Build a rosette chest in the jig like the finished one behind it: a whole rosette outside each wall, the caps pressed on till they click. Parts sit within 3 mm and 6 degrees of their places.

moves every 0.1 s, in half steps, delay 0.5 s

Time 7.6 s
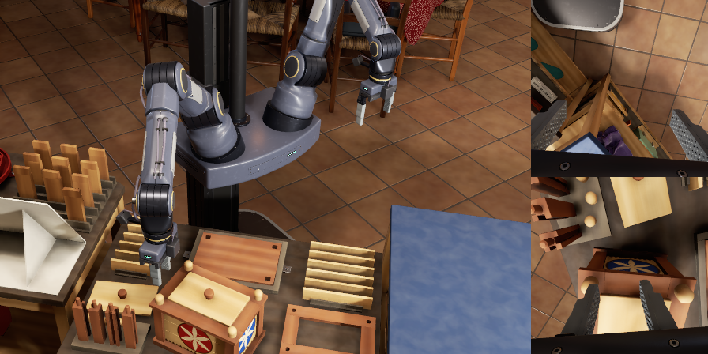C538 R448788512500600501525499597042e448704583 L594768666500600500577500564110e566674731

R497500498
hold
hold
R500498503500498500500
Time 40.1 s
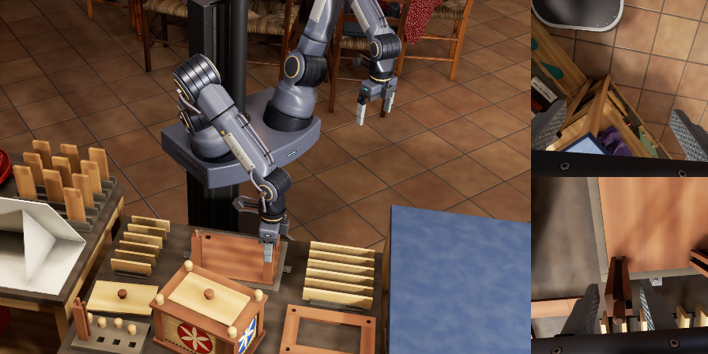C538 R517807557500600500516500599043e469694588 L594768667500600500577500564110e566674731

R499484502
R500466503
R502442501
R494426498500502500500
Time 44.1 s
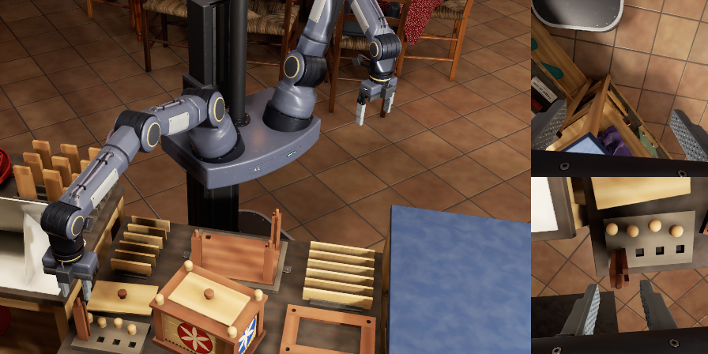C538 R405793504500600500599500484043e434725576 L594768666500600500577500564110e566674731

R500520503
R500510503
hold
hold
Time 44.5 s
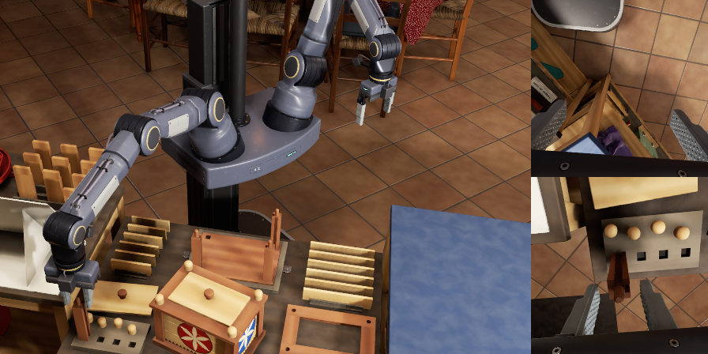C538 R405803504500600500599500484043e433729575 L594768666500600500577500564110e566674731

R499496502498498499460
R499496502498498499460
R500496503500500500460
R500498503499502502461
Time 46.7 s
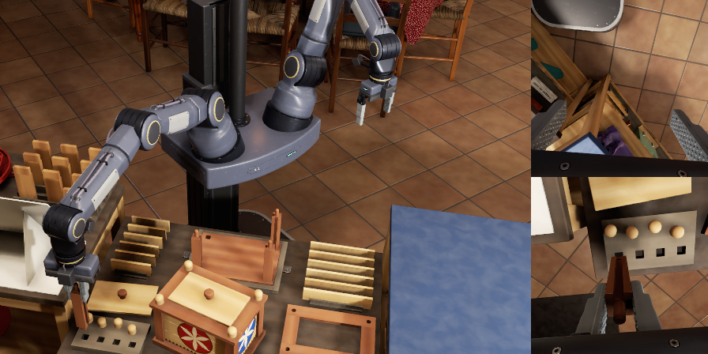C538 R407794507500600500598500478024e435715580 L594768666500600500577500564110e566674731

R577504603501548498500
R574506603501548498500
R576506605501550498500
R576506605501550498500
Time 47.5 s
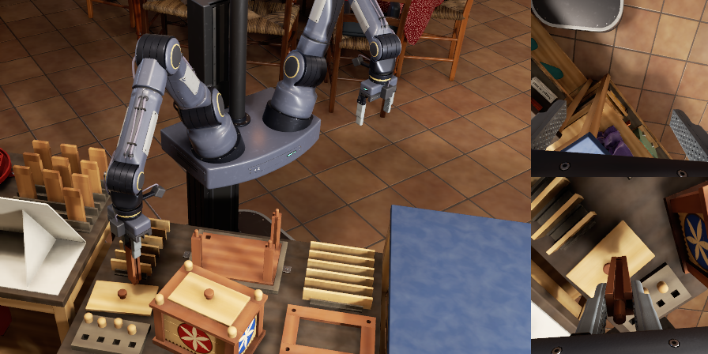C538 R435792544499600499566500425024e447683607 L594768666500600500577500564110e566674731

R574508601500550500500
R575510599501550498500
R568514591501546498500
R556518577501538498500
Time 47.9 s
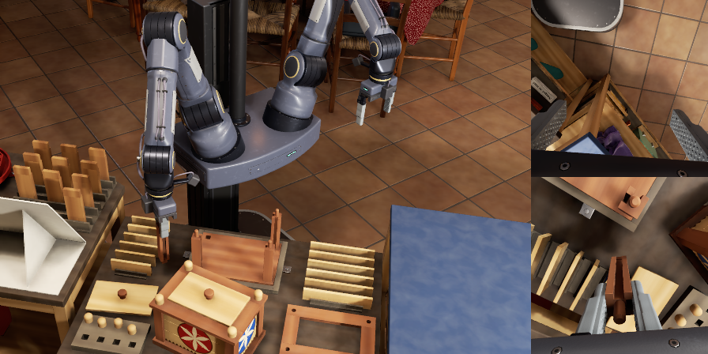C538 R451794565499600500536500407024e447676619 L594768667500600500577500564110e566674731

R540522556500528500500
R522526530500516500500
R509522512501508498500
hold
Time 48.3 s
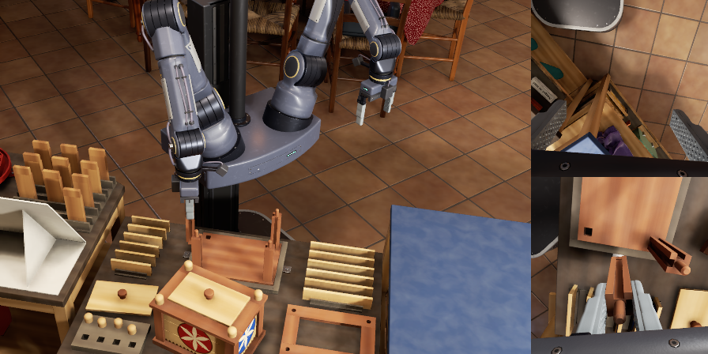C538 R465796583499600500506500400024e446674626 L594768667500600500577500564110e566674731

hold
hold
hold
hold
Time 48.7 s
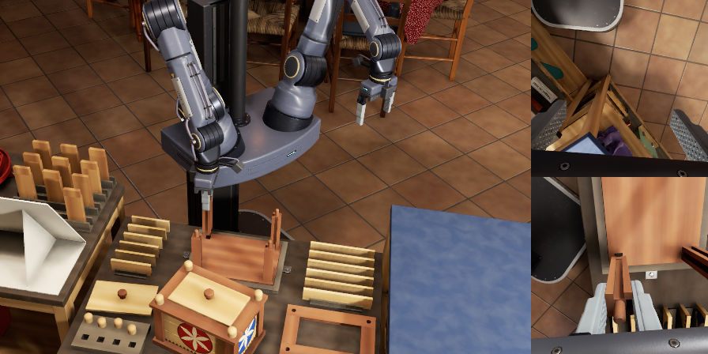C538 R474801595499600500485500401024e448675624 L594768667500600500577500564110e566674731

R497502500
hold
hold
hold
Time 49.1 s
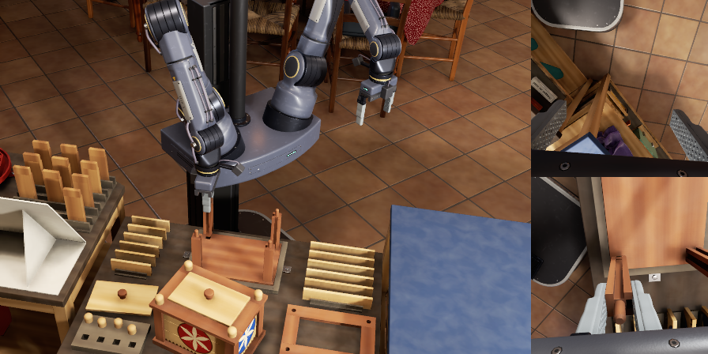C538 R474802596500600501484501401024e448675624 L594768667500600500577500564110e566674731

R500500500
R498502499
R498502499
R498502499
R499504502
R499508502
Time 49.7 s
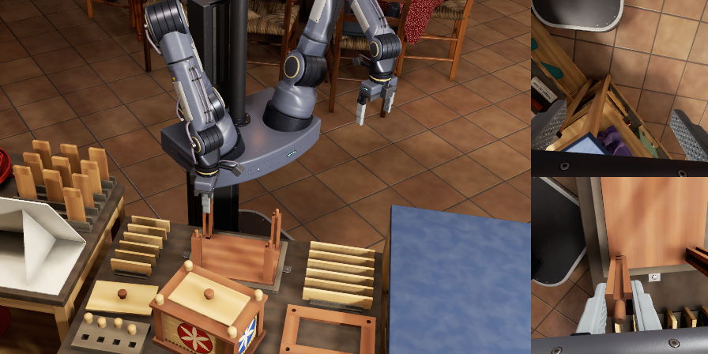C538 R474802595500600500484500401024e448675623 L594768667500600500577500564110e566674731

R499508502
R500508500
R499508502
R499508502e501504486
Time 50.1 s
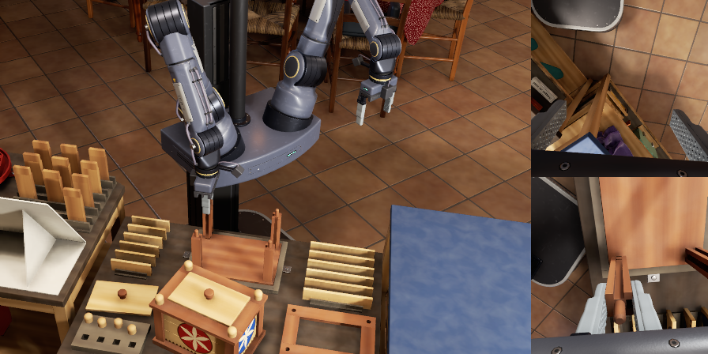C538 R474803595500600501484501401024e449675622 L594768667500600500577500564110e566674731

R499508502e501504486
R499510502e504504485
hold
R502502501
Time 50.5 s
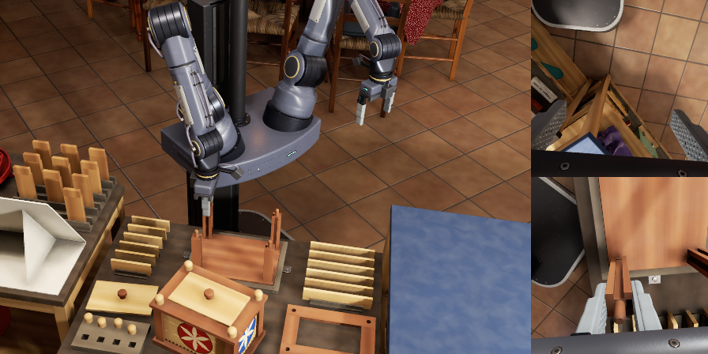C538 R474805595500600501484501401024e451676619 L594768667500600500577500564110e566674731

R499498502
hold
hold
hold
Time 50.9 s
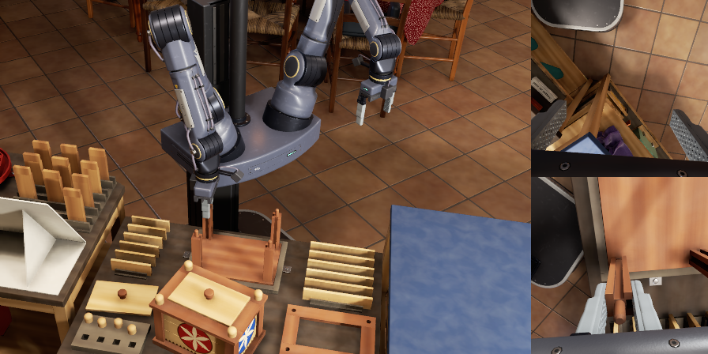C538 R474807595500600501484500401024e451676617 L594768667500600500577500564110e566674731

R500500500
hold
R500498500500500500519
hold
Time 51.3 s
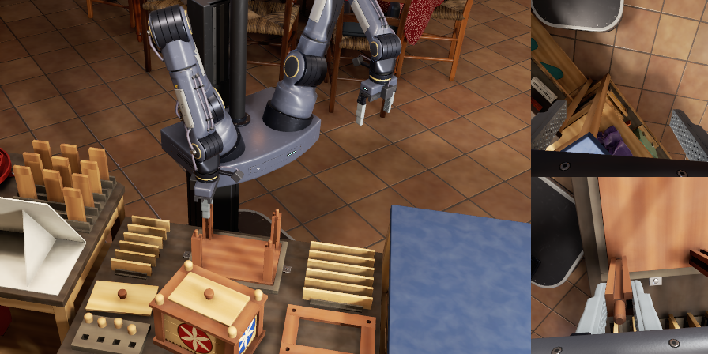C538 R474807595500600501484501401024e451676617 L594768667500600500577500564110e566674731

hold
R499500502
hold
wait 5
R500484503
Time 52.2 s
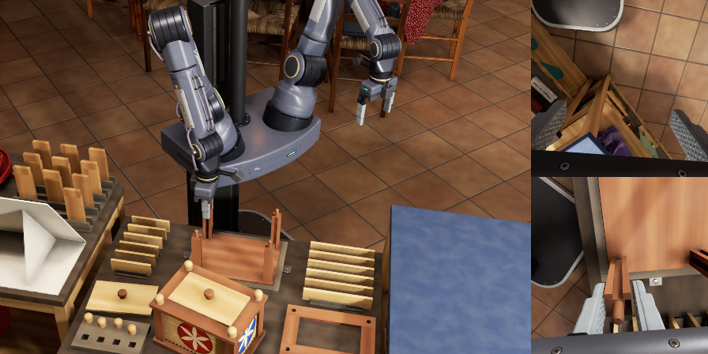C538 R474807595500600501484501401041e451676617 L594768667500600500577500564110e566674731

R500464503
R499438502
R503420500500496500479
R523422493500476500500
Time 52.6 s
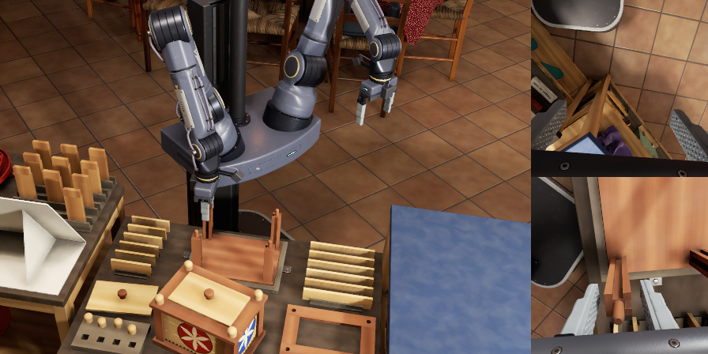C538 R474807595500600501484501401043e451676617 L594768667500600500577500564110e566674731

R547438486500454500500
R567464479500436500500
R580482476500424500500
R584500474500418500500
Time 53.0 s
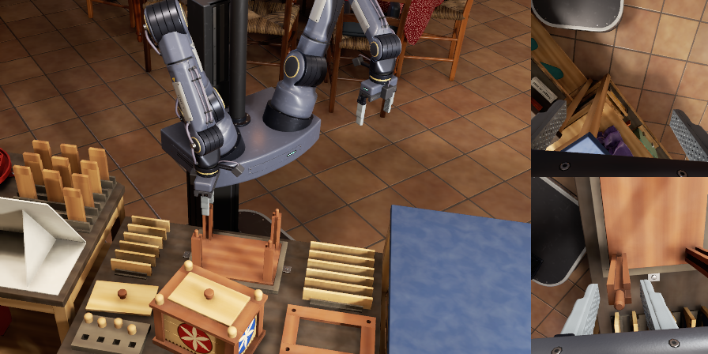C538 R474800595500600501484500401043e446674625 L594768667500600500577500564110e566674731

R585510475500418500500
R584518474500418500500
R583522476500420500500
R583524476500418500500
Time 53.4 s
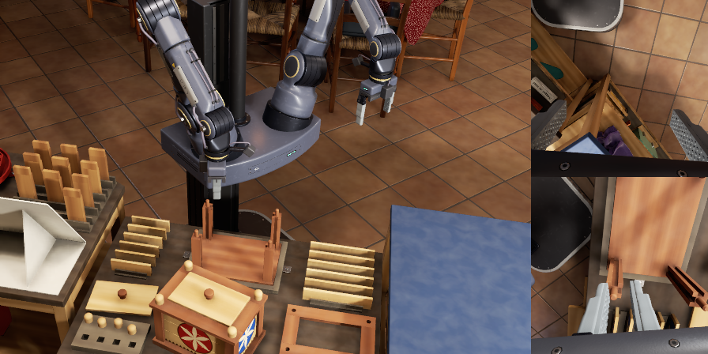C538 R485787592500600500520500402022e445674629 L594768667500600500577500564110e566674731

R580522476500420497500
R583522476500418497500
R580520476498422499500
R583522476498420499500
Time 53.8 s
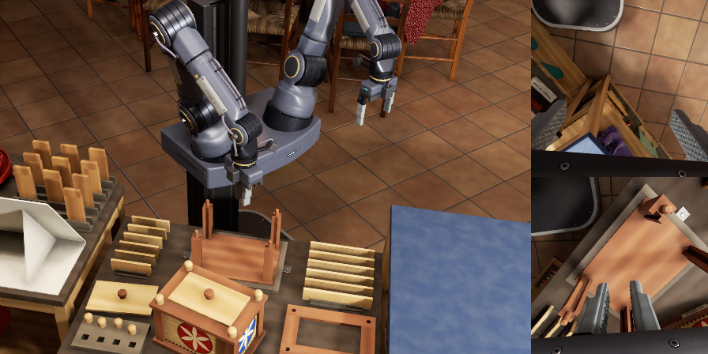C538 R503789586499600500572501431022e458677614 L594768667500600500577500564110e566674731

R584522474500418500500
R583522476500418500500
R580522476500420497500e547552450
R581522474500420497500e545558452
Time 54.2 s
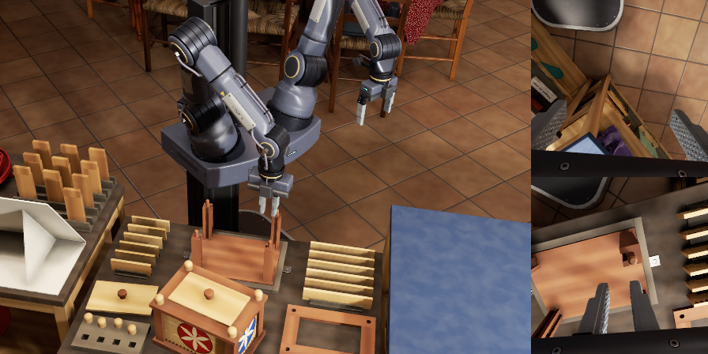C538 R520794581499600500598501482022e470683603 L594768667500600500577500564110e566674731

R581524474500420500500e552562457
R583526476500418500500
R581526477498422499500
R572526480498430499500
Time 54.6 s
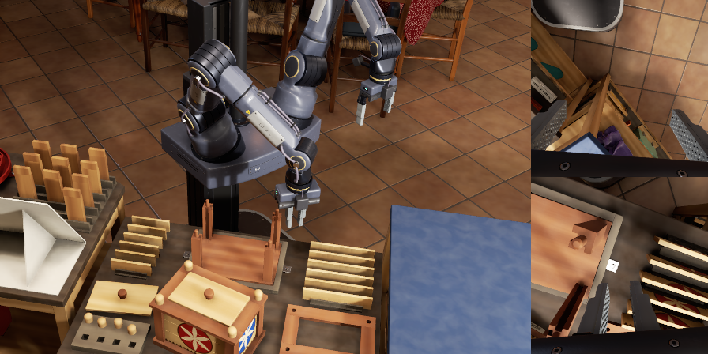C538 R538799575499600500592501540022e481692592 L594768667500600500577500564110e566674731

R559526483498440499500
R540522488498458499500
R523518493501476498500
R510510497501490498500
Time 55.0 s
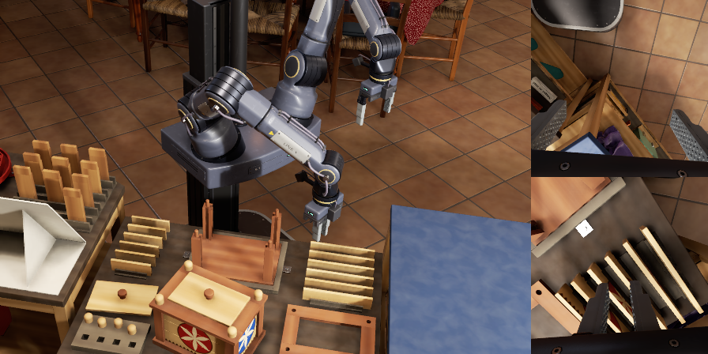C538 R555805570500600501554500584022e492706584 L594768667500600500577500564110e566674731

hold
R499498502498500499500
hold
R499502502
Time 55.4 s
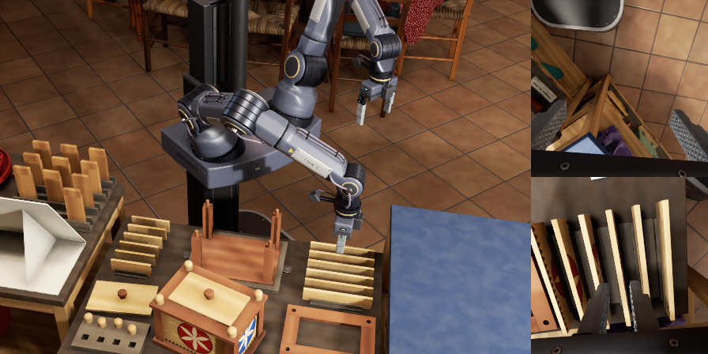C538 R567810567500600500519500598022e499715582 L594768667500600500577500564110e566674731

R499518502
R497538500
R498556499
R500566500
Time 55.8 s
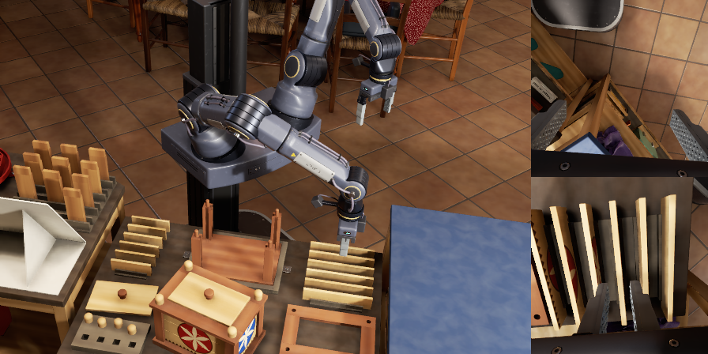C538 R567811566500600500516500599022e500715581 L594768667500600500577500564110e566674731

R499562502e516542490
R497548500e510534490
R499532502e507522495
R499514502e507512498
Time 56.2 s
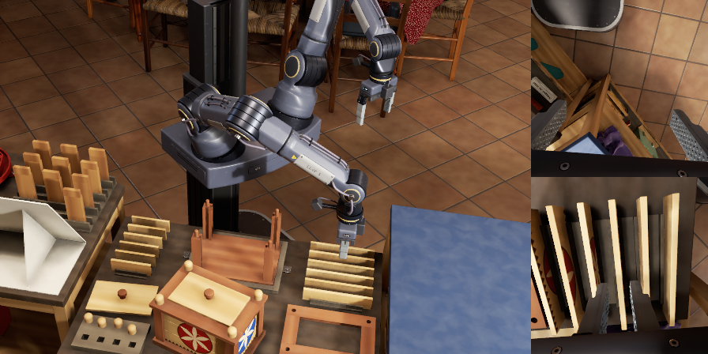C538 R567816566500600500516500599022e502719580 L594768667500600500577500564110e566674731

R499504502e503506500
Re500502500
hold
R499498502500500500479
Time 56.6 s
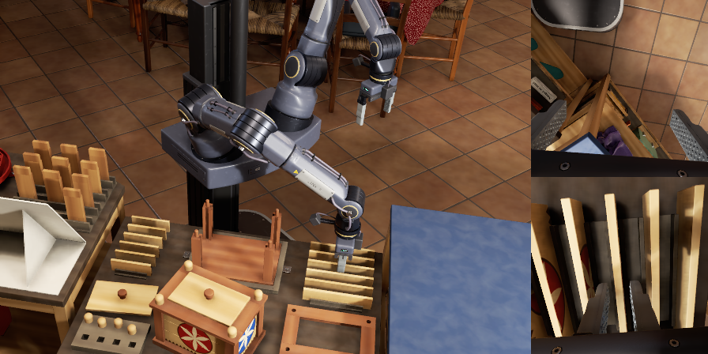C538 R568829566500600500516500599022e504726579 L594768667500600500577500564110e566674731

R499498502
hold
hold
hold
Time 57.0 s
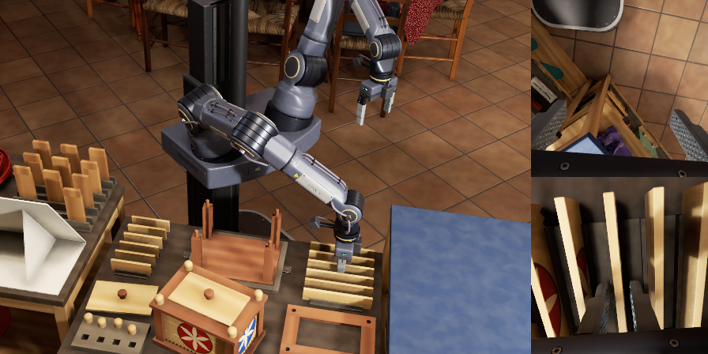C538 R567830566500600500516500599022e504726579 L594768667500600500577500564110e566674731

hold
hold
hold
R499484502
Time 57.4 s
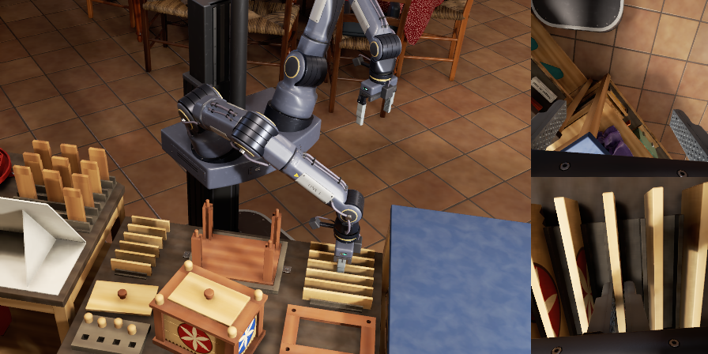C538 R567830566500600500516500599007e504726579 L594768667500600500577500564110e566674731

R499466502
R499438502
R492420504
R462404513
R426406526
R403412533500500500500e407414519
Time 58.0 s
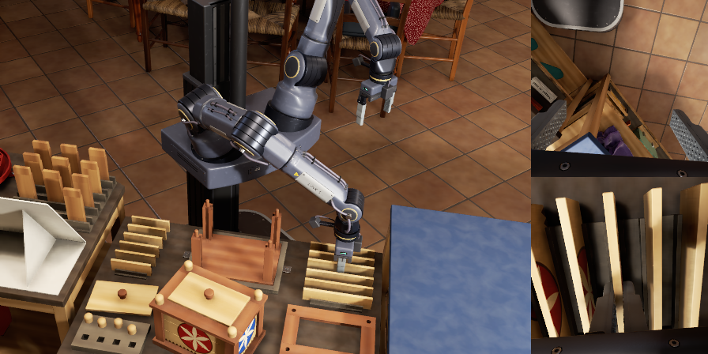C538 R568827566500600500516500599007e503724579 L594768667500600500577500564110e566674731

R400428536e408426524
R398436537e409430533
R394442539e408434543
R392446540e407438551
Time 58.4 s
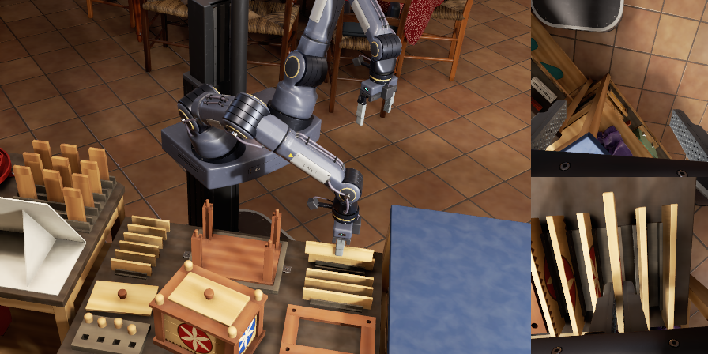C538 R560808569501600500516500599007e493709582 L594768667500600500577500564110e566674731

R390450541
R390454541
R387460541
R391472542
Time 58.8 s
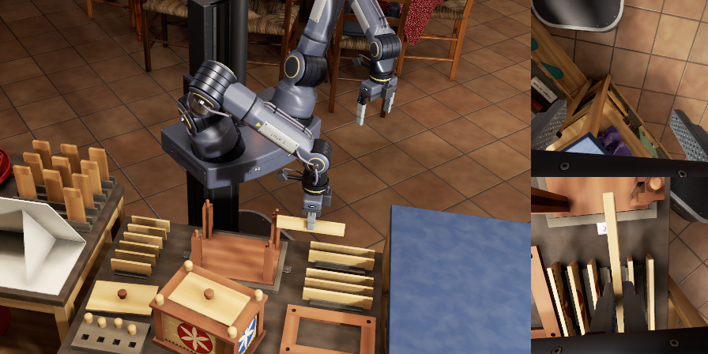C538 R539794576501600499516500599007e473694589 L594768667500600500577500564110e566674731

R396484538
R418506530
R447526519
R474534510
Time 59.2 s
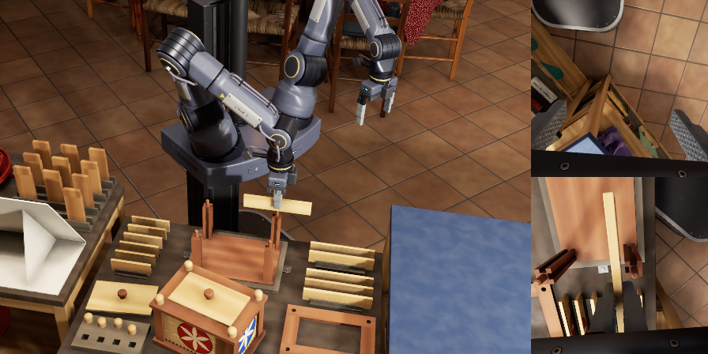C538 R516785585501600500516500599007e454682605 L594768667500600500577500564110e566674731

R492528504
R499516502
hold
R499500502
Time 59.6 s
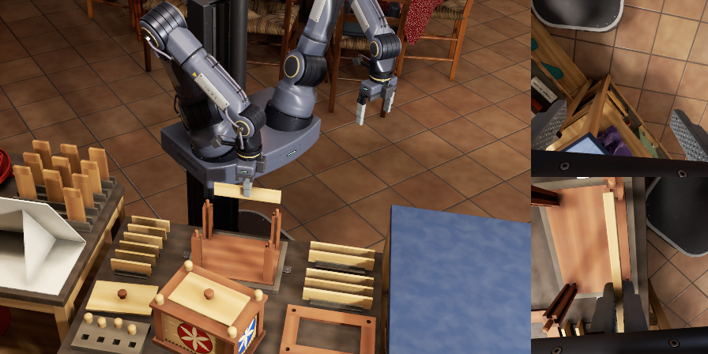C538 R499786591501600500516500599007e446676619 L594768667500600500577500564110e566674731

hold
R499500502
R499508502
R498518503
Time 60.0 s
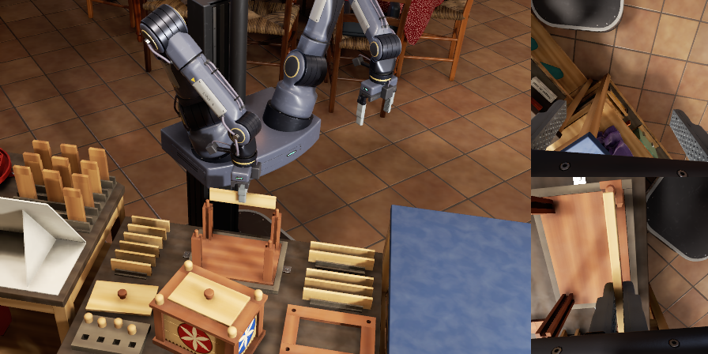C538 R498790591500600500516500599007e447677617 L594768667500600500577500564110e566674731

R498526503
R499526502
R500520500
R500512500
hold
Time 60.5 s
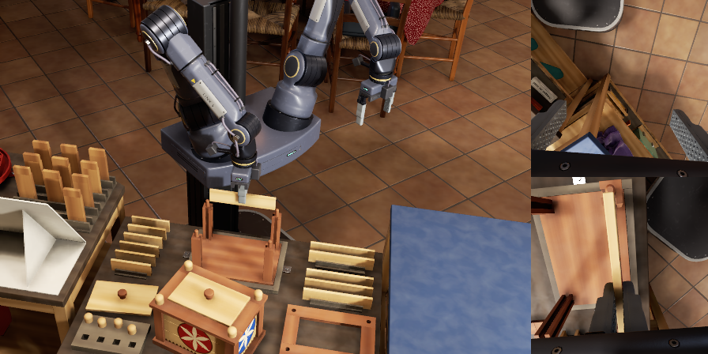C538 R498792591500600500516500599007e448678615 L594768667500600500577500564110e566674731

hold
hold
R499514502
R499532502
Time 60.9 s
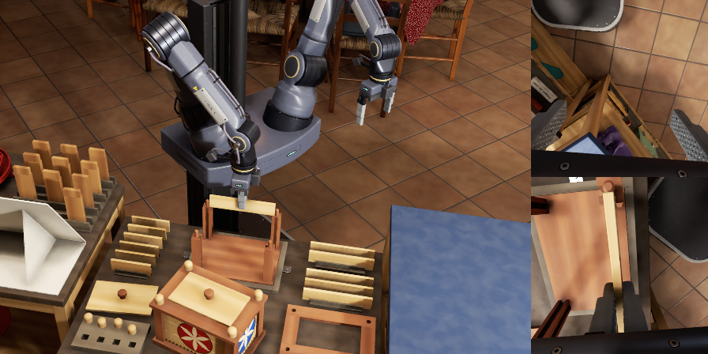C538 R498796591500600500516500599007e449680611 L594768667500600500577500564110e566674731

R499554502
R499568502
R499574502
R499574502e539544437
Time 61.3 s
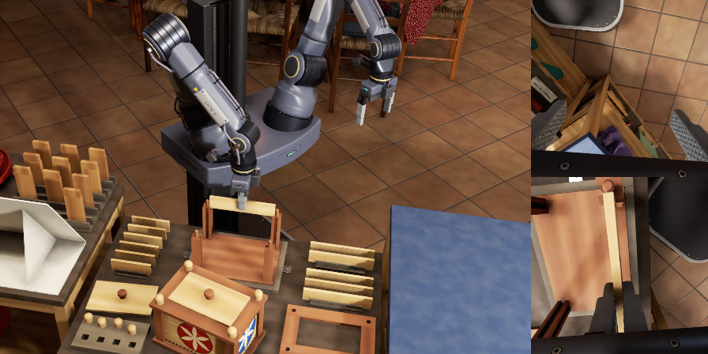C538 R498797591500600500516500599007e449680611 L594768667500600500577500564110e566674731

R499566502e539544444
R499556502e536536457
R499542502
R499530502
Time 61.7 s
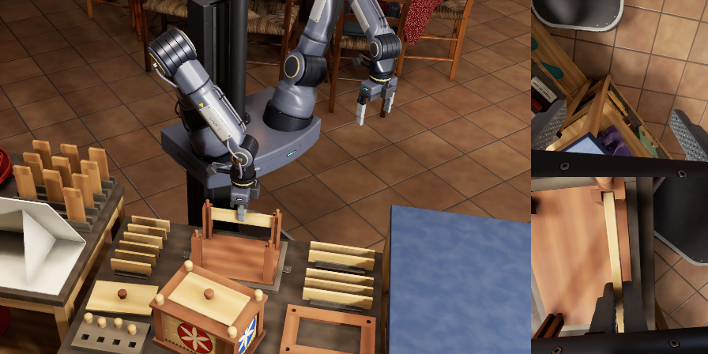C538 R498811591500600500516500599007e456687598 L594768667500600500577500564110e566674731

R499516502
R499508502
hold
hold
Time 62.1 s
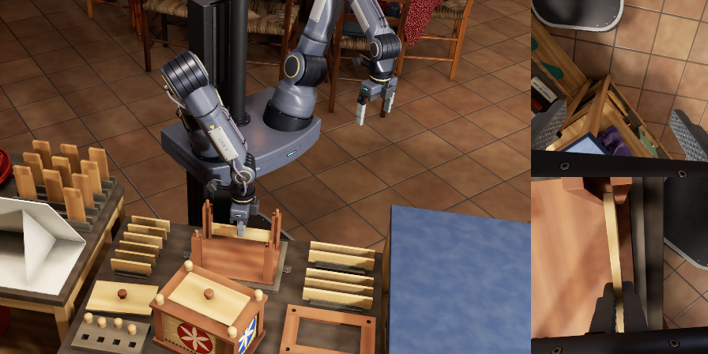C538 R498824591500600500516500599007e463695588 L594768667500600500577500564110e566674731

R499500502
hold
hold
hold
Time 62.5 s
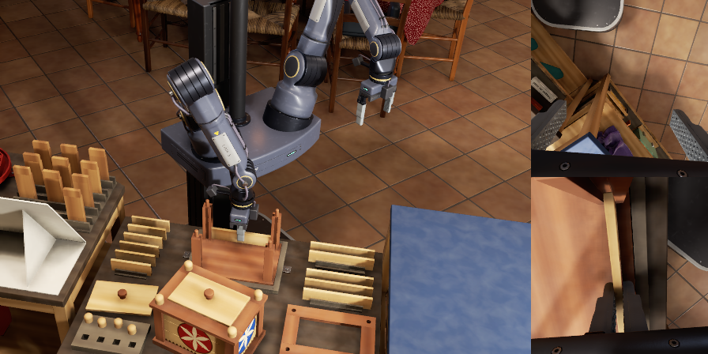C538 R498826591500600500516500599007e465696586 L594768667500600500577500564110e566674731

R499500502500500500514
hold
hold
hold
R500498500
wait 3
R499484502
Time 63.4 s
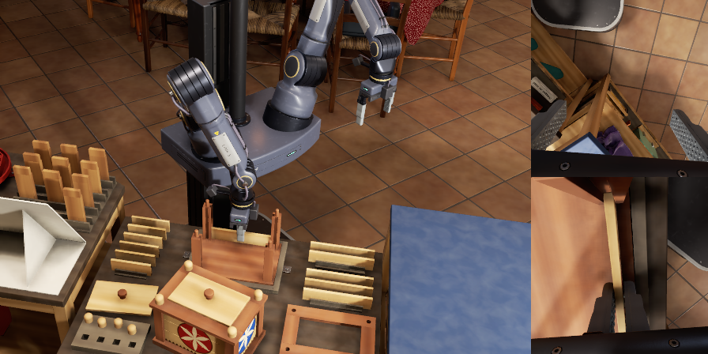C538 R498826591500600500516500599021e465696586 L594768667500600500577500564110e566674731

R499464502
R499430502
R503402500
R515392491
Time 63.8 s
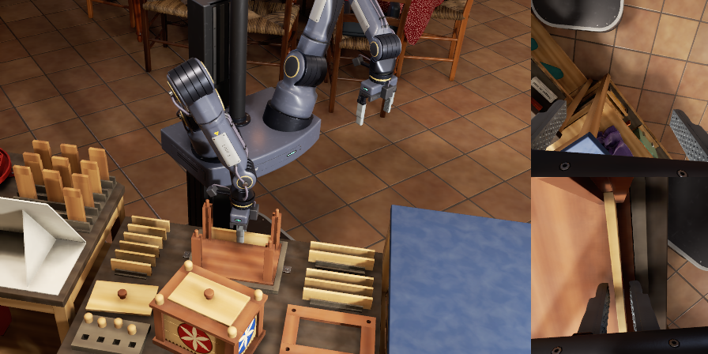C538 R498826591500600500516500599021e465696586 L594768667500600500577500564110e566674731

R533398480
R557416466
R578434452
R595460440
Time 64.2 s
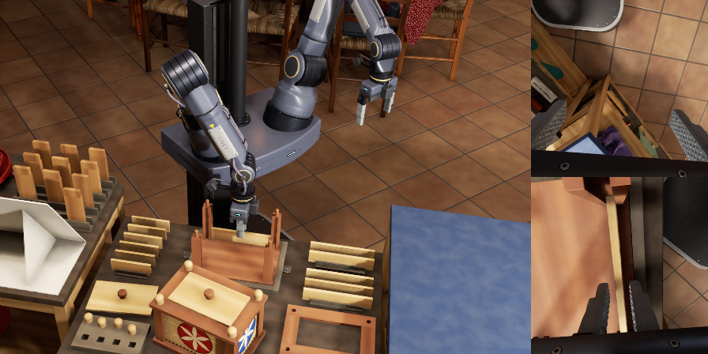C538 R498816591500600500516500599021e457688596 L594768667500600500577500564110e566674731

R606480433
R609500428e569552427
R609510428e577560431
R607520431e582564440
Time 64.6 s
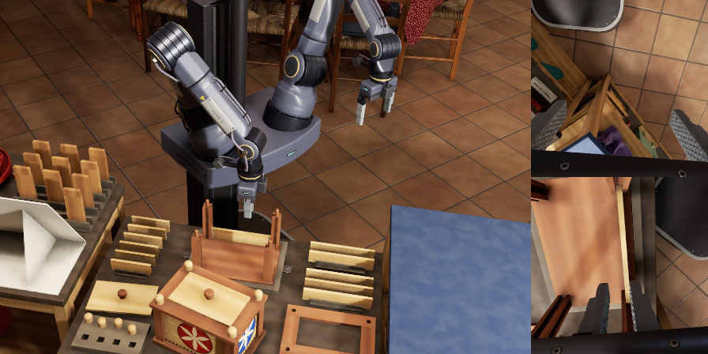C538 R507796586500600500516500599021e454683603 L594768667500600500577500564110e566674731

R607524431e589570451
R608532430e594578457
R602538435e593582466
R588550442
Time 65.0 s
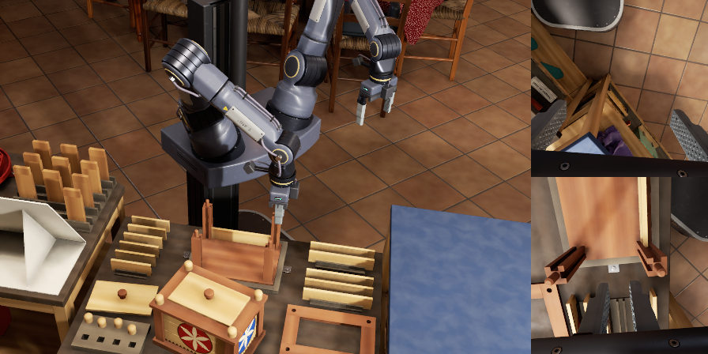C538 R529793571500600501516499599021e468693589 L594768666500600500577500564110e566674731

R570556453
R543550470
R518534486
R504518495
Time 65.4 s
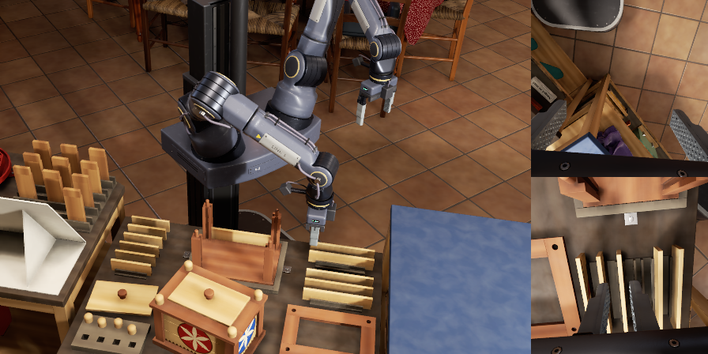C538 R551799557500600501516499599021e487709580 L594768667500600500577500564110e566674731

hold
hold
hold
R496518502
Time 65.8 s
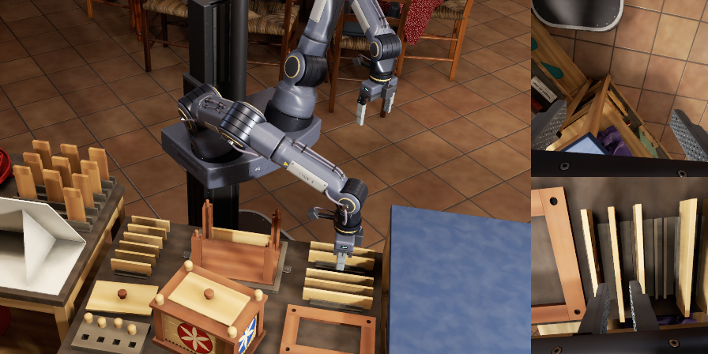C538 R564809549500600501516499599021e498721578 L594768667500600500577500564110e566674731

R496540502
R496560502
R499566502
R499562502
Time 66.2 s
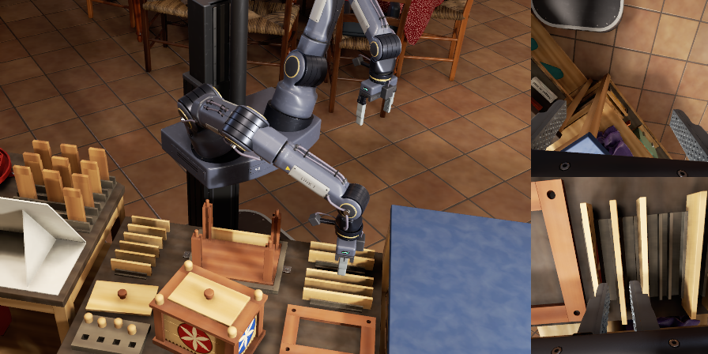C538 R565811548500600500516500599021e498722578 L594768667500600500577500564110e566674731

R499548502
R499532502
R499514502
R500504500
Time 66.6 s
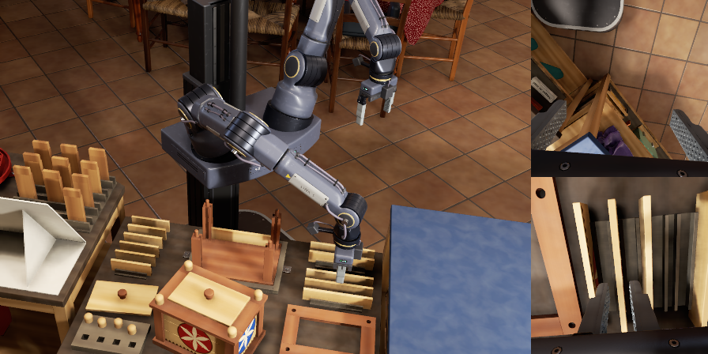C538 R564822549500600500516500599021e500727576 L594768667500600500577500564110e566674731

hold
R499498502
R499498502499500502479
hold
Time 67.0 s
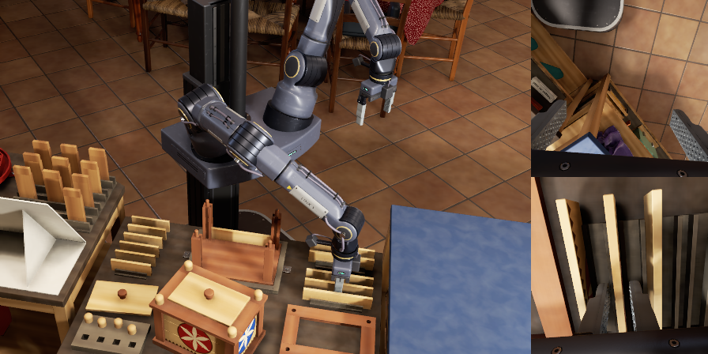C538 R564830549500600500516500599021e502732576 L594768667500600500577500564110e566674731

R499498502
hold
hold
hold
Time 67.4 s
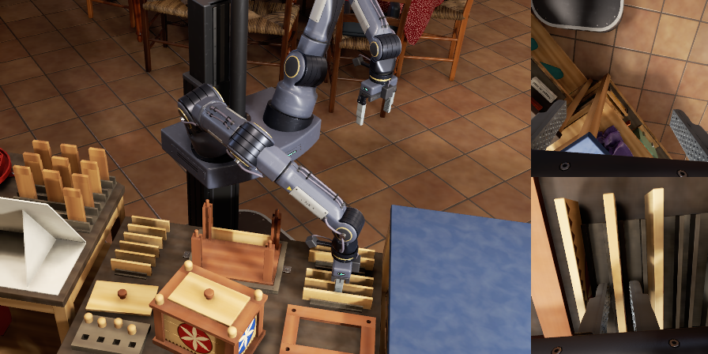C538 R564830548500600500516500599021e502732576 L594768667500600500577500564110e566674731

hold
hold
R499482502
R497464500
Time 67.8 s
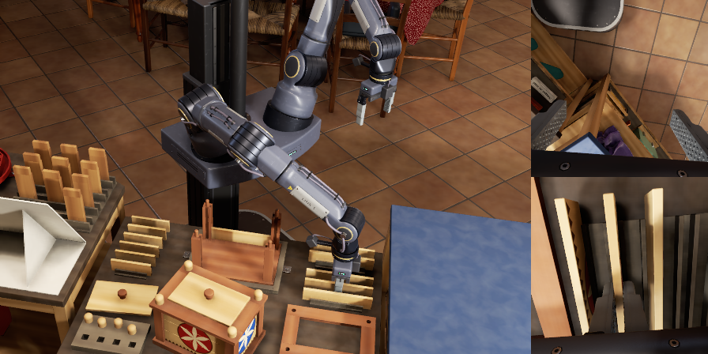C538 R564830549499600500516501599007e502732576 L594768667500600500577500564110e566674731

R490438503500510497500e477464500
R481422505500524500500
R461416508500546500500
R446424511500566500500
R433434511500580500500
